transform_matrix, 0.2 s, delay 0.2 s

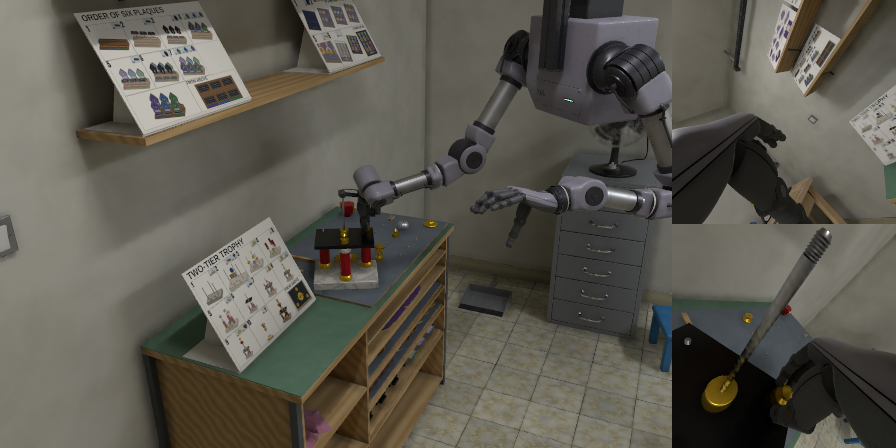R 499 -380 181, 0 1 -100, -35 -94 -1, 23, tips 13 27 125, 22 65 125, 5 65 125, -12 41 59, -27 37 54. L 421 286 427, 76 4 -65, -65 20 -74, 96, tips 15 12 123, 26 -105 124, 5 -106 125, -16 -106 122, -40 -102 103. Base. Camera 1111 1415 975, -25 -89 -38, -96 29 -4
right matrix: 0.936 -0.352 0.005 0.499 -0.352 -0.936 0.006 -0.380 0.003 -0.007 -1.000 0.181; gripper: 0.023; thumb: 0.013 0.027 0.125; index: 0.022 0.065 0.125; middle: 0.005 0.065 0.125; ring: -0.012 0.041 0.059; little: -0.027 0.037 0.054
left matrix: -0.103 -0.647 0.756 0.421 -0.978 0.203 0.040 0.286 -0.179 -0.735 -0.654 0.427; gripper: 0.096; thumb: 0.015 0.012 0.123; index: 0.026 -0.105 0.124; middle: 0.005 -0.106 0.125; ring: -0.016 -0.106 0.122; little: -0.040 -0.102 0.103
base: 0.000 0.000 0.000

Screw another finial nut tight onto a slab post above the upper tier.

right matrix: 0.844 0.536 0.000 0.499 0.536 -0.844 0.007 -0.379 0.004 -0.006 -1.000 0.180; gripper: 0.026; thumb: 0.014 0.026 0.125; index: 0.022 0.066 0.125; middle: 0.005 0.066 0.125; little: -0.027 0.038 0.053
left matrix: -0.103 -0.647 0.755 0.420 -0.978 0.203 0.040 0.286 -0.179 -0.735 -0.654 0.427
